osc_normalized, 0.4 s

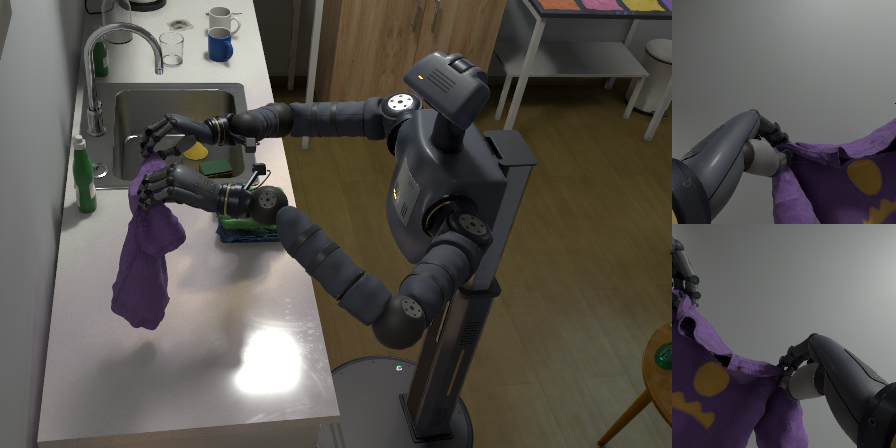R 689 -26 411, 79 39 -48, 54 -7 84, 0, tips 17 45 122, 22 59 125, 4 58 124, -12 53 122, -28 55 109. L 695 181 476, 77 -24 -59, -57 17 -81, 0, tips 16 -44 122, 21 -58 125, 4 -56 124, -13 -52 121, -28 -54 109. Base. Camera 697 1313 1434, -23 -71 -66, -97 21 11

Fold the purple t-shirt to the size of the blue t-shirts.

[0.054, 0.040, 0.059, -0.283, 0.037, 0.116, 1.00, 0.000, 0.000, 0.000, 0.000, 0.000, 0.000, 0.000, 0.000, 0.000, 0.000, 0.000, 0.000, 0.000, 0.000, 0.000, 0.046, 0.150, -0.186, 0.014, 0.031, -0.168, 1.00, 0.000, 0.000, 0.000, 0.000, 0.000, 0.000, 0.000, 0.000, 0.000, 0.000, 0.000, 0.000, 0.000, 0.000, 0.000, 0.000, 0.000, 0.000]
